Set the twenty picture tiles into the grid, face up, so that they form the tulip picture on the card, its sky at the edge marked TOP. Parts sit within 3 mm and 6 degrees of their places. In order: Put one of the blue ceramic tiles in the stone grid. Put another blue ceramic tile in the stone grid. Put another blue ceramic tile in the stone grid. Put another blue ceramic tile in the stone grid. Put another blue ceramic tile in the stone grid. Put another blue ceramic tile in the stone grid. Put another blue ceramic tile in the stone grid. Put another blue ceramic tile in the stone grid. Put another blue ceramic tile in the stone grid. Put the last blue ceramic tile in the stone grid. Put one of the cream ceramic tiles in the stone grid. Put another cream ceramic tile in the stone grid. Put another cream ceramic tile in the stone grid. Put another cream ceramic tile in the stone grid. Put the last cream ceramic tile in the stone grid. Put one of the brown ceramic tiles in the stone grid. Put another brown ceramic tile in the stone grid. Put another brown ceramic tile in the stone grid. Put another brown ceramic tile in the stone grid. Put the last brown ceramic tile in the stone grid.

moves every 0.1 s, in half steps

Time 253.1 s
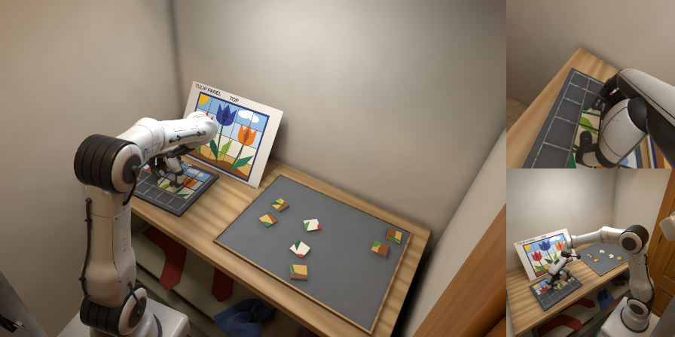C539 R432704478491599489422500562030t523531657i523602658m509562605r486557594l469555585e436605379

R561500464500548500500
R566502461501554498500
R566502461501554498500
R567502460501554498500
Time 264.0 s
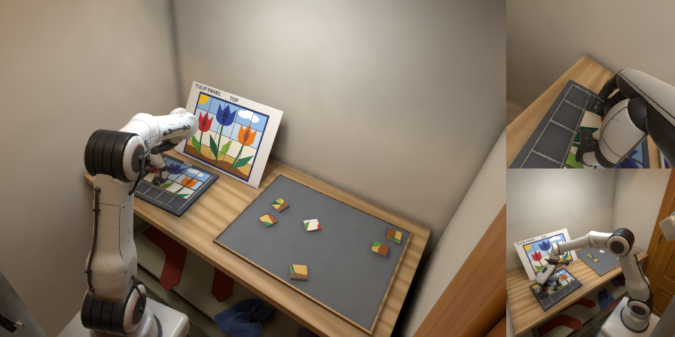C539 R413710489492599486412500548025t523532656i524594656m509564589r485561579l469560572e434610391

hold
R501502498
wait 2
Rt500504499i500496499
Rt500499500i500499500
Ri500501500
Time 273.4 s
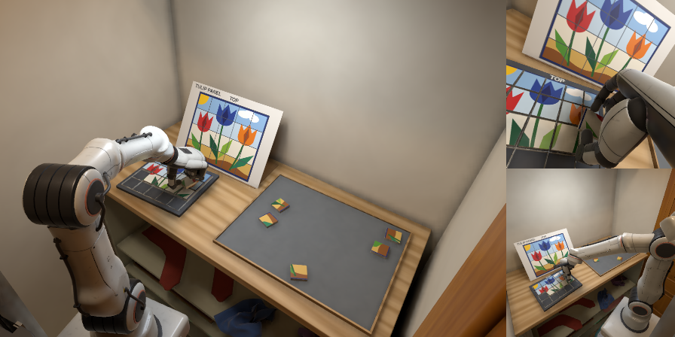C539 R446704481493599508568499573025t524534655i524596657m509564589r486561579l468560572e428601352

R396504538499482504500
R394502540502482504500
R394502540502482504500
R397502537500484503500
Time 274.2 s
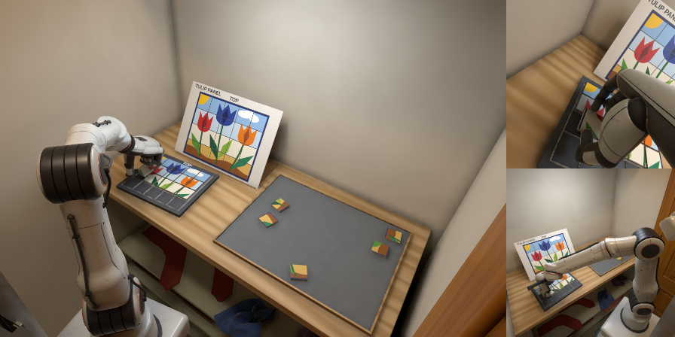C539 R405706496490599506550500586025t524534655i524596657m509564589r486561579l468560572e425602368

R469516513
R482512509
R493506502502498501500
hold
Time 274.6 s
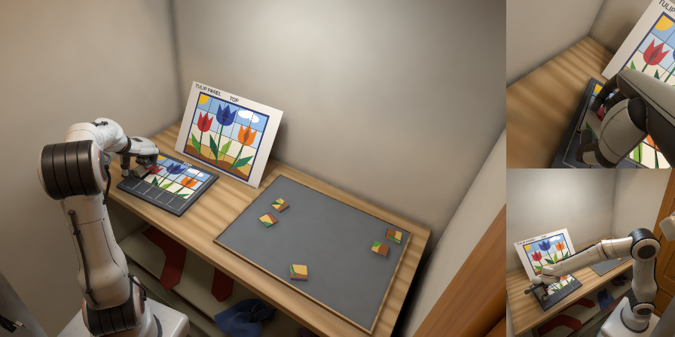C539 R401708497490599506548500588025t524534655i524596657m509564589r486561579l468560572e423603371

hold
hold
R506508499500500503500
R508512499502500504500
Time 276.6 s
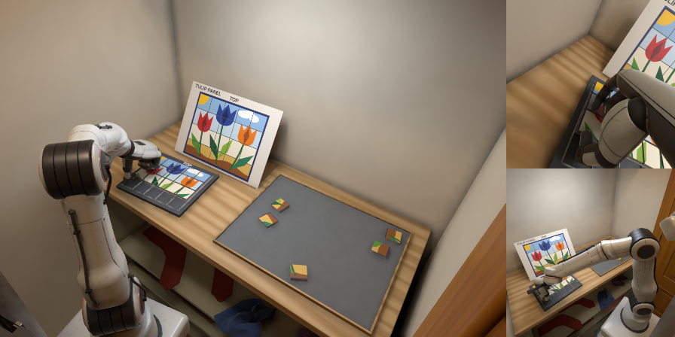C539 R403711497488599507548500588028t524532655i524600657m509563594r486559582l469558575e423603371

Ri499500500m500499510r500499506l501499505
Rm500500506r500500503l501500504
Rm500501504r500500503l501500502
Rl500500502
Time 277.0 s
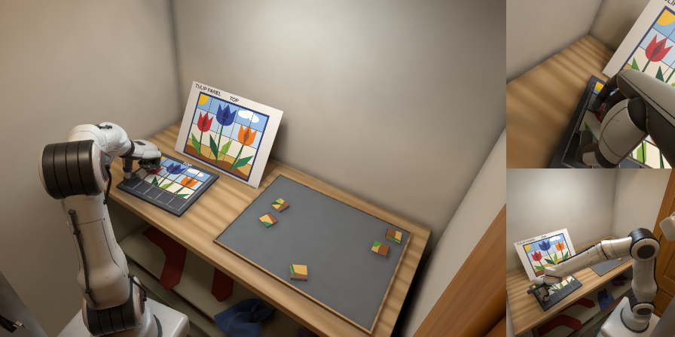C539 R403711497488599507548500588027t524533654i523600657m509562604r486557589l469557581e423603371

Rr500500503l500500502
Rt500499501i500502500r500500503l500500502
R500494500t499498503i499502502r500500503
R501484498m499500501l501499501
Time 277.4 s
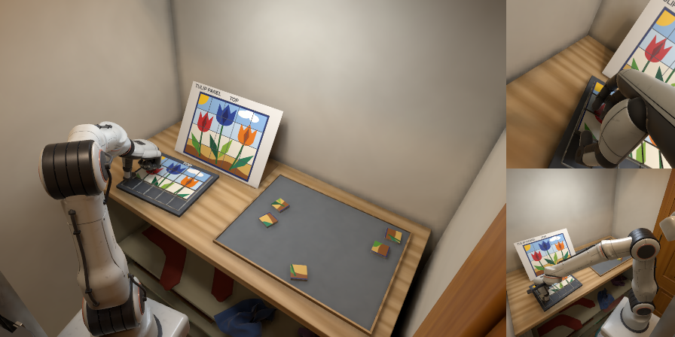C539 R402709497488599507548500588030t523531656i523602658m509562605r486557593l469556583e424603371

R512476492500498500500i500501501l501499501
R527474486500494500500
R546480479500488500500
R561490473500482500500
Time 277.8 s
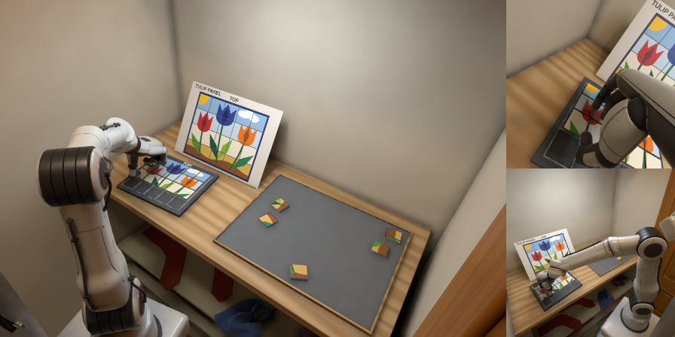C539 R410705494487599506542500591031t523531657i523603658m508562606r486557594l470556584e426602365

R570498469500480500500
R574500468500480500500
R574502468500482500500
R571502468498482499500
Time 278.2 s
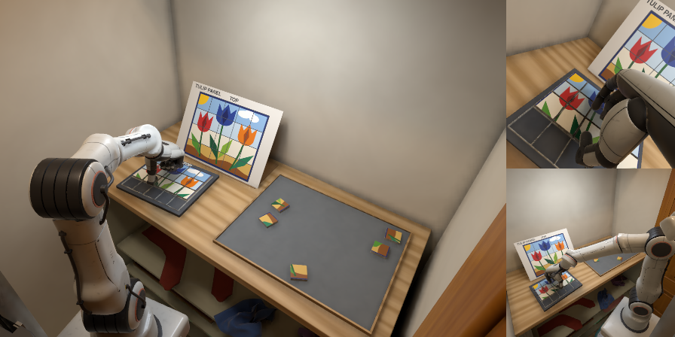C539 R425704487486599504528500596031t523531657i523603658m508562606r486557594l470556584e428601356

R567502470498482499500
R567502470498482499500
R567504470498482499500
R567502470500482497500
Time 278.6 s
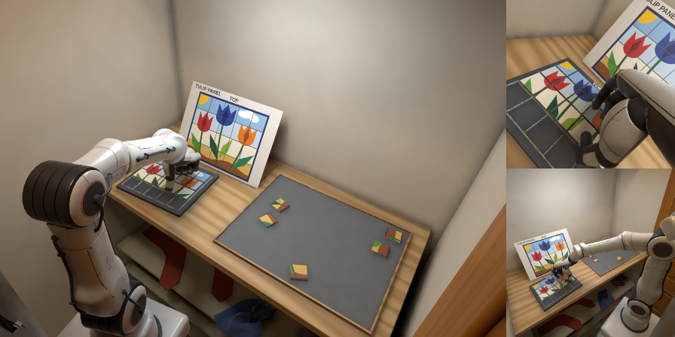C539 R440705480486599502514500599031t523531657i523603658m508562606r486557594l470556584e428601353

R574500468500480497500
R579502464498478499500
R583502462498476499500
R591502459498474499500
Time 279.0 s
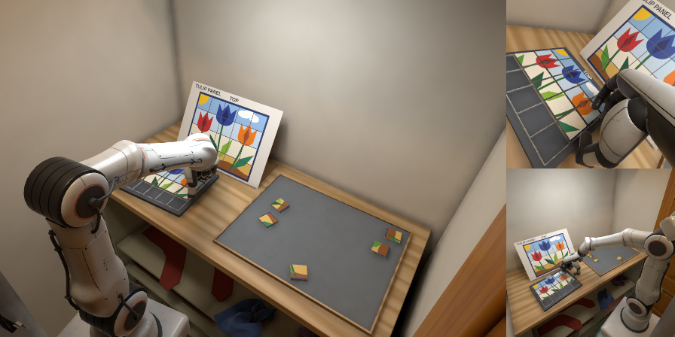C539 R458704472487599500497499600031t523531657i523603658m508562606r486557594l470556584e428601354

R593504457498474499500
R594506456498474499500
R594506456497474497500
R593504457496474499500
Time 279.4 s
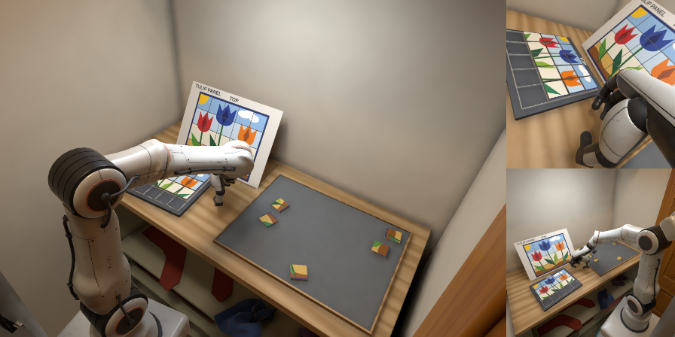C539 R478704463487599499477498597031t523531657i523603658m508562606r486557594l470556584e434602361

R595504457496472499500
R595506457496472499500
R594506456496474499500
R593504457496474499500
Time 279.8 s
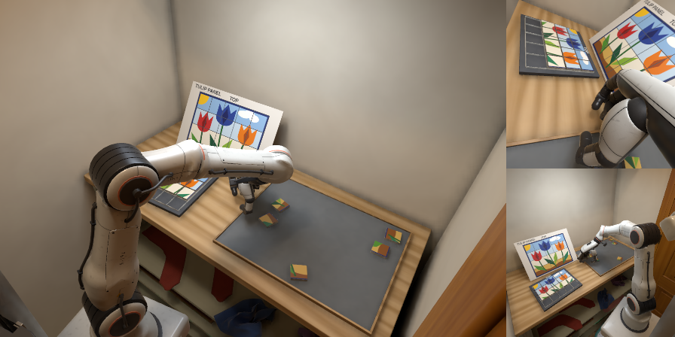C539 R499704454488599497458498591031t523531657i523603658m508562606r486557594l470556584e446604369

R591506459496474499500
R583508460496476499500
R571510465496480499500
R556516473496484499500
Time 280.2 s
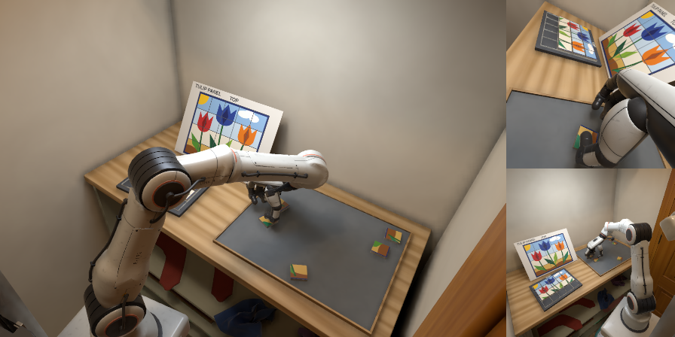C539 R515704447489599495445498583031t523531657i523603658m508562606r486557594l470556584e461610374

R537520484497488497500
R522518489
R509512495497496497500
R503506497
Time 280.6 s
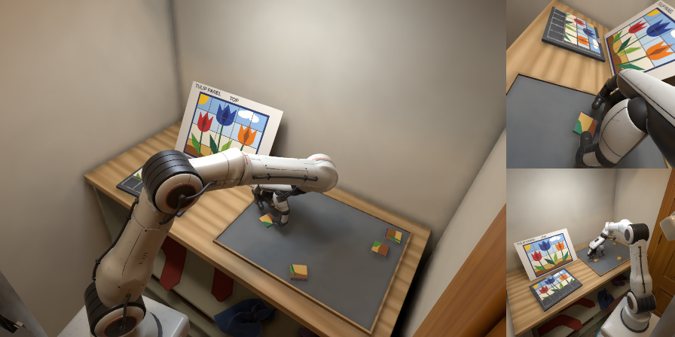C539 R521708444490599493440499580031t523531657i523603658m508562606r486557594l470556584e466613376

hold
hold
hold
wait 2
R497502500
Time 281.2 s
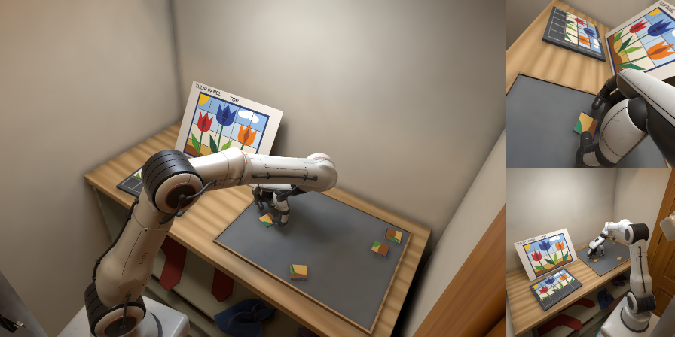C539 R521708444491599493440500580031t523531657i523603658m508562606r486557594l470556584e466613376

hold
hold
hold
R497514497500502500500
R494526495
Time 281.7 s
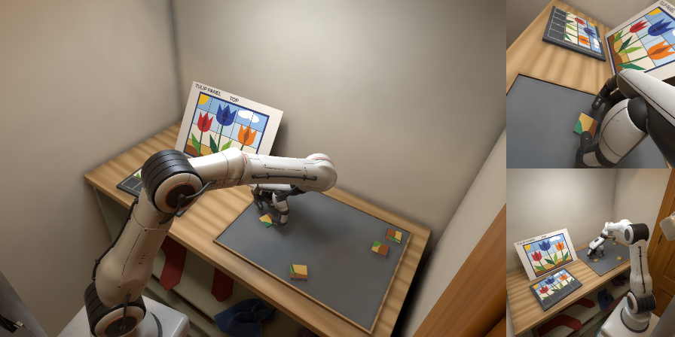C539 R520708444491599493440500580031t523531657i523603658m508562606r486557594l470556584e466612376

R495528496
R497522497500500500500
R498516499
R500510500
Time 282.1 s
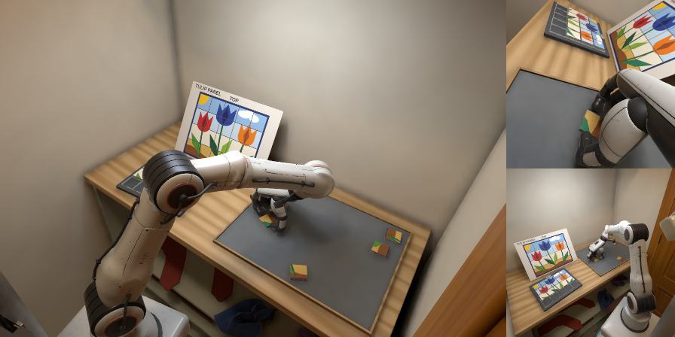C539 R519714443490599493440500580031t523531657i523603658m508562606r486557594l470556584e466613376

hold
hold
hold
Rt501505497i501495498
hold
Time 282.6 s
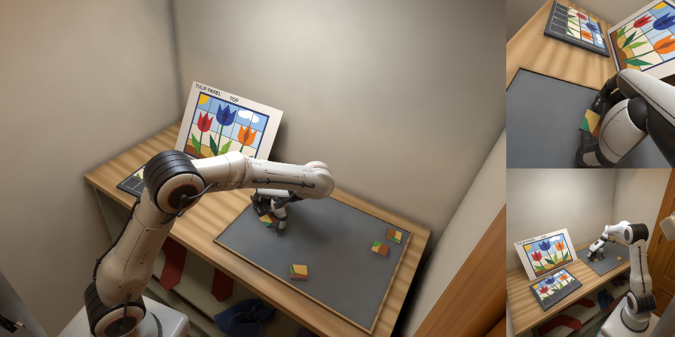C539 R520714443490599493440500580029t523532657i523601658m508562606r486557594l470556584e467613376

hold
Rt499497501i500495500
Rt499499501i500498499m500500499r500500499
Rt500501501i501497499m501500496r500500497l500500498
R498498499t500503500i500498499m501500495r500500496l501500496
R498488499t501506498i500495499m500500495r500500496
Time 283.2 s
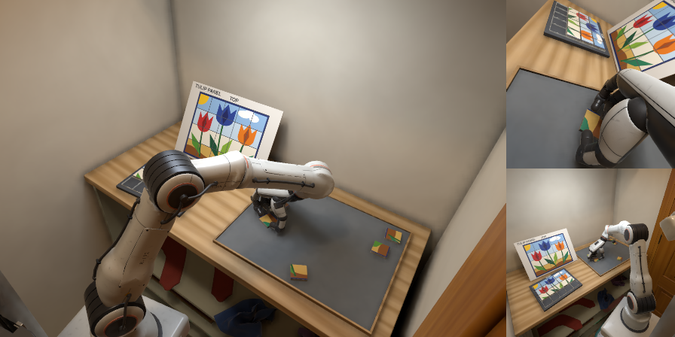C539 R519714443490599493440500580024t523534656i524596656m509562602r486557591l470556582e466613376

R494480501500504500500m500500495r500500496l501501496
R490472502500510500500i501495499m500500496r500501496
R481472505500518500500t501506497i501494498m500500496r500501496l500501497
R471472504500530500500t501507498i501493498m500500496r500501496l500501497
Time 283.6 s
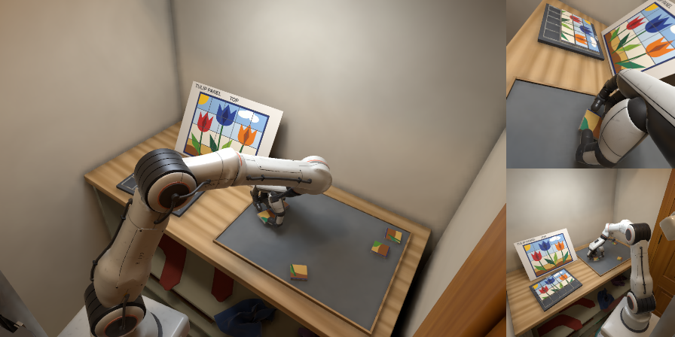C539 R517708444490599493447500585024t524534655i524596657m509562596r486558586l470557578e462610374

R461478507502540501500m500500496r500501496l500501497
R454486509503546500500t500507498m500501496r499501496l500501497
R450494510501550498500
R447498511501552498500m500501497r499502498l500501498
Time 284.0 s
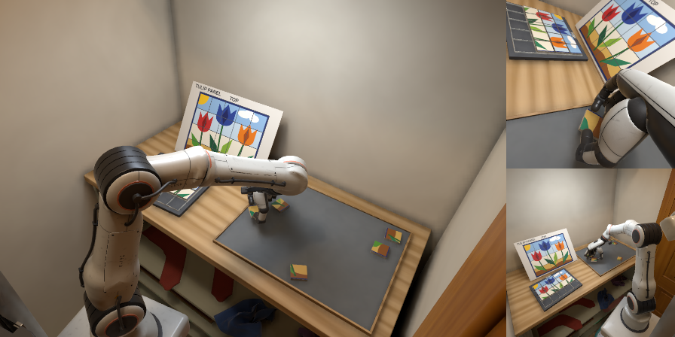C539 R508705446488599497479500598024t524534655i524596657m509563591r486558582l469558574e446604365

R447500511501552498500
R447500511503552500500
R450500510503550500500m500501499r500502498l500501499
R451502509501548498500
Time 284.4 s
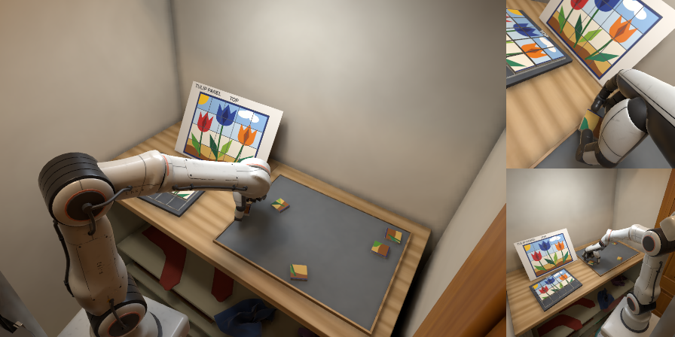C539 R497704449487599502518500598025t524534655i524596657m509564589r485560580l469559573e429601355

R454502509500546497500
R460500508500538497500
R465500508500532500500
R468500507500530500500
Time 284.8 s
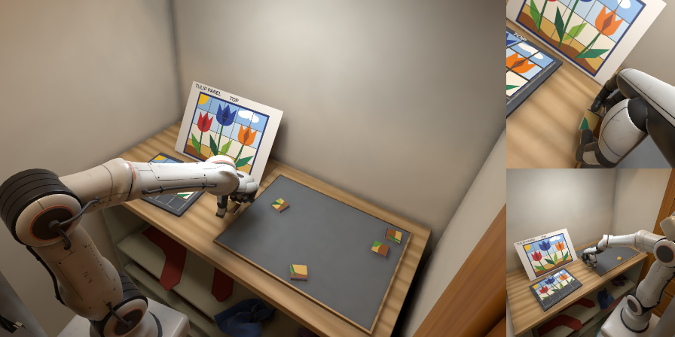C539 R488705451489599505547501588025t524534655i524596657m509564589r486561579l468560572e420602345

R468500507500530500500
R472500505501526498500
R474502507500526500500
R474502507500526500500
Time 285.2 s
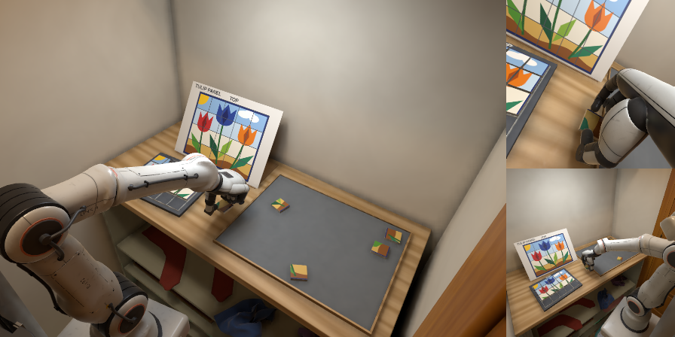C539 R482704452491599508565500576025t524534655i524596657m509564589r486561579l468560572e418603338

R472502508500526500500
R471502507500528500500
R472502505499528502500
R471502507499530502500
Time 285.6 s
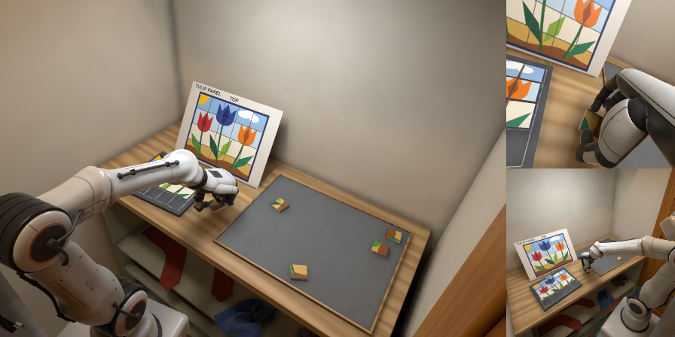C539 R476704453493599509578500563025t524534655i524596657m509564589r486561579l468560572e420604334

R463502511499538502500
R457502511500544500500
R453502513500548500500
R450504513499550502500
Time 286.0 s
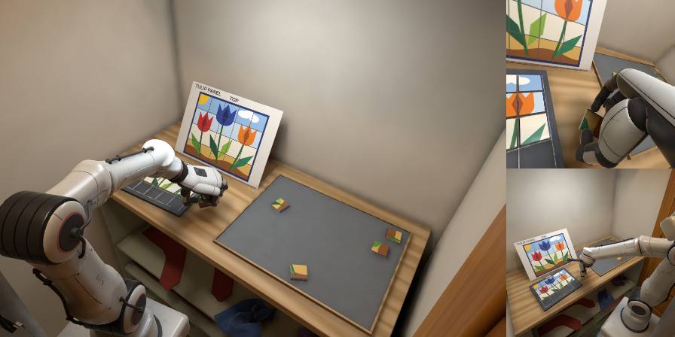C539 R467704456497599512595499532025t524534655i524596657m509564589r486561579l468560572e426603337

R446504512499552502500
R446506512497552503500
R447506513496552505500
R449506512496550505500
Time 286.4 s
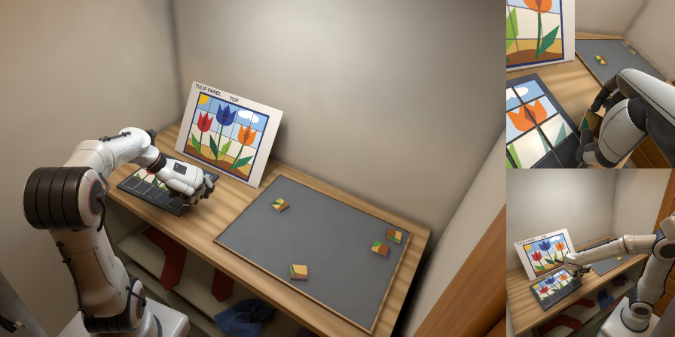C539 R455704459502599513600499491025t524534655i524596657m509564589r486561579l468560572e428601353

R450506510497548503500
R455508510497544503500
R464512509498536506500
R475518505498526506500
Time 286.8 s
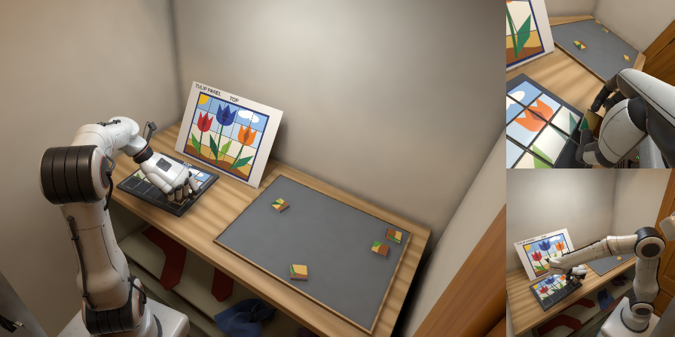C539 R447704461506599512593499462025t524534655i524596657m509564589r486561579l468560572e426602368

R483518502497516503500
R492514501499508502500
R497510500
R500504500
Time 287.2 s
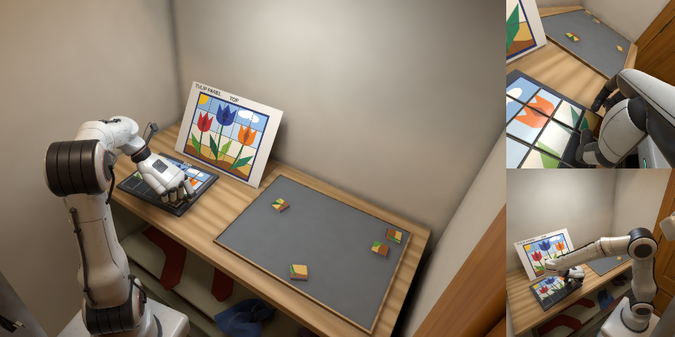C539 R444707461507599511588499452025t524534655i524596657m509564589r486561579l468560572e425603373

hold
hold
R503506500
R504512501
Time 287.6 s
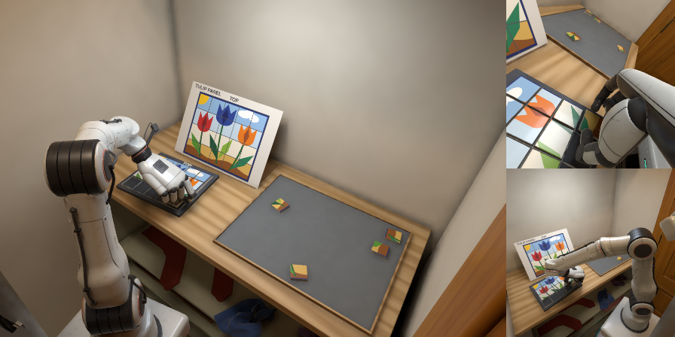C539 R444708462506599511588500452025t524534655i524596657m509564589r486561579l468560572e425603373

R504514501
R503514500499500502500
R501512498
hold
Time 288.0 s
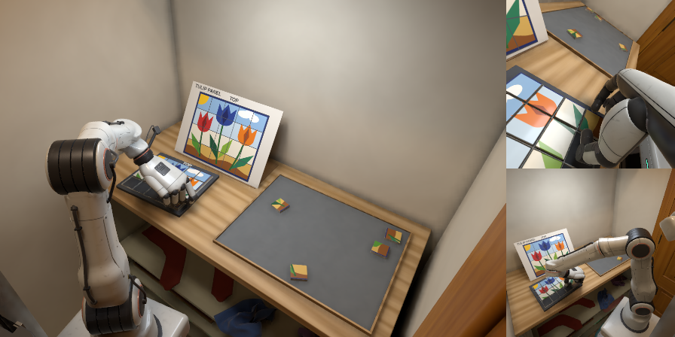C539 R444711462505599510588500452025t524534655i524596657m509564589r486561579l468560572e425604374

R498504499
hold
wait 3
Rt500505498i501494498
Rt500502499i500498499
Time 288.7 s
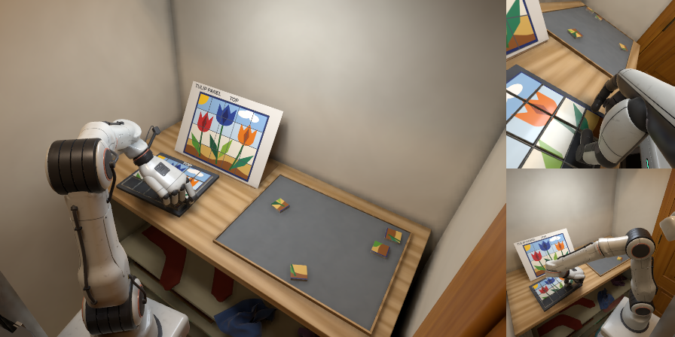C539 R444711462505599510588500452025t523534655i524596657m509564589r486561579l468560572e425604374

Rt500499500i500501500
Ri500502500
Rt500498500i500503500
Ri500504500m500498505r500499502l500499502
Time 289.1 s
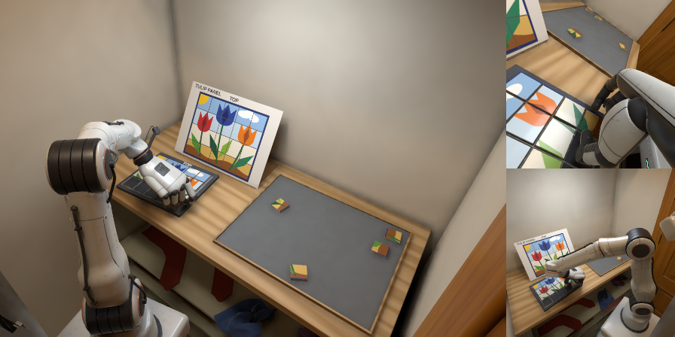C539 R444711462505599510588500452028t523533655i524599657m509564589r486561579l468560572e425604374

Rt500499500i500502500m500499508r500497509l501497506
Rm500499508r500498506l502495506
Rt500501499i500500499m500500509r500496506l501499505
Rm500499508r500497505l500500504
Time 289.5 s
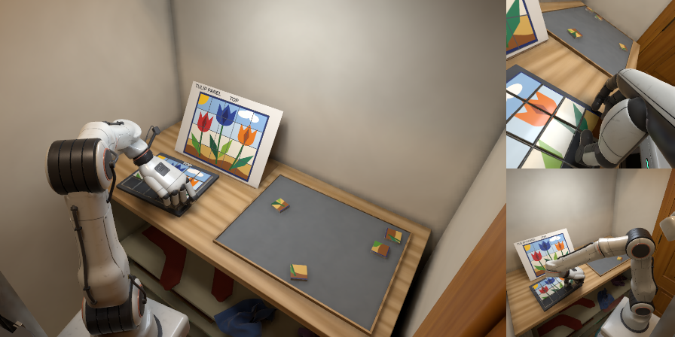C539 R444711462505599510588500452028t523532655i524600657m509562599r486558587l469556579e425604374

Rt500501500m500499506l501500505
Rm500500503r500500503l501498504
Rr500501502l501500502
Rm500500501r500501502l500500502
Rr500501502
R503502500
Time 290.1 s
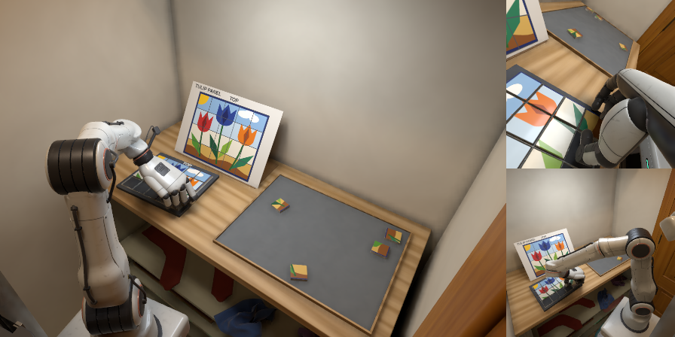C539 R444711462505599510588500452027t523533655i524600656m509562605r486557593l469555585e425604374

hold
hold
hold
R501492498t499497502i499502502
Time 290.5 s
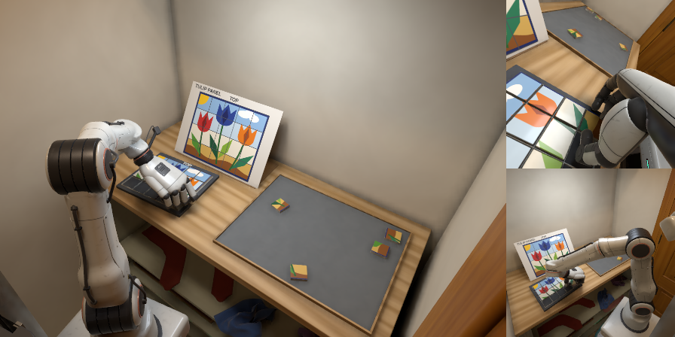C539 R444711462505599510588500452027t523533655i524600656m509562605r486557594l469555585e425604374

R504482498
R515476497
R528476495
R549482491
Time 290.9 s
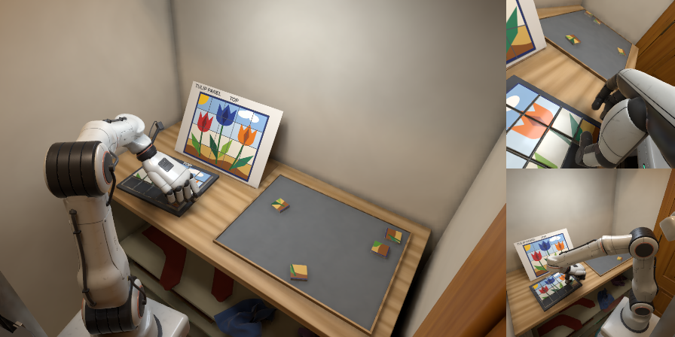C539 R449705461505599510588500452030t523530657i523602658m509562605r486557594l469555585e426603371

R567490488
R587498483501498498500
R601500482
R607502480
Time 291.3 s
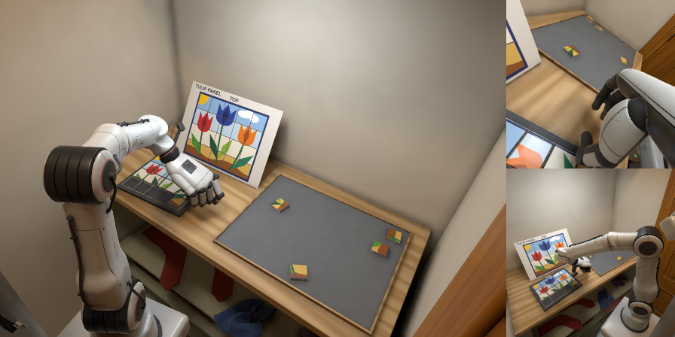C539 R469704458504599511589501454030t523530657i523602658m509562605r486557594l469555585e428602366

R605502480
R605500480
R607500480
R606502481
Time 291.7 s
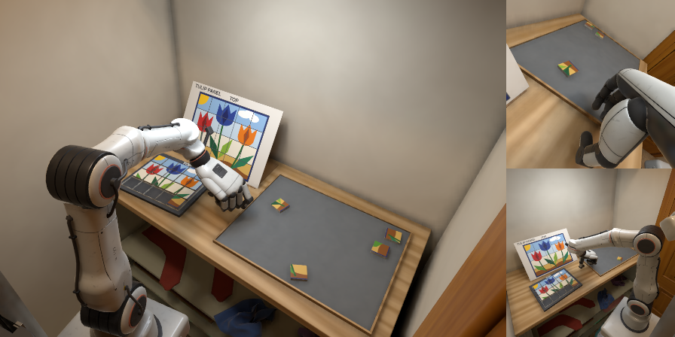C539 R492704454504599511589502454030t523530657i523602658m509562605r486557594l469555585e431602365

R603502482
R606502479499500494500
R606500479
R606500481
